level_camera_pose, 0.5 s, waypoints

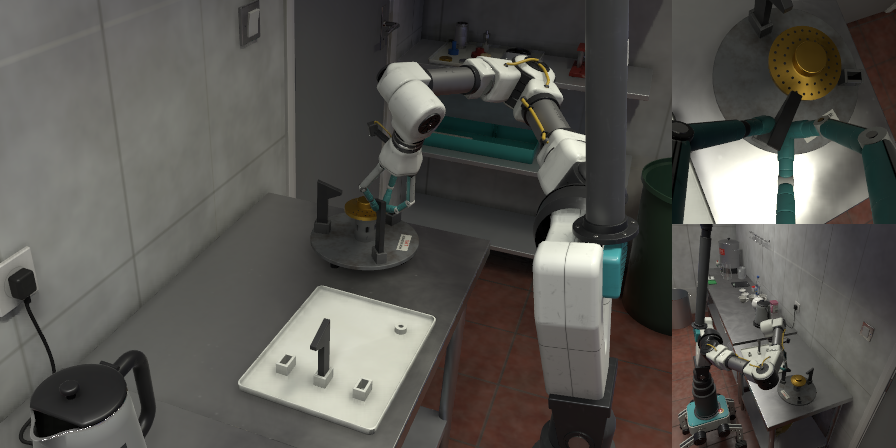R 115 733 1362, -14 90 42, 96 2 29, 5, tips 0 -15 198, 5 4 197, -3 4 197. Base. Camera 897, 1 50 87, 100 -2 0
R529683590486590542596502529005t500500500i500500500m500500500 B500500500

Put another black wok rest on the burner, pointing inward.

R529688590486590542596502529000t500505499i495497498m505497498
